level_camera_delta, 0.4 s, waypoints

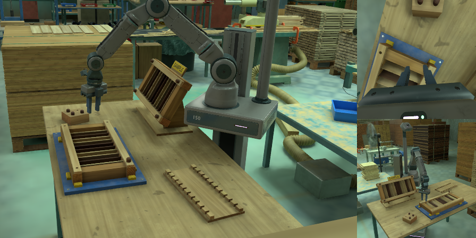R -356 624 1745, -8 99 7, 65 0 76, 34. Base. Camera 754, 1 35 94, 100 -4 0

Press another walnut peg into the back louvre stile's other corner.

R422507648493500491500 B500500500
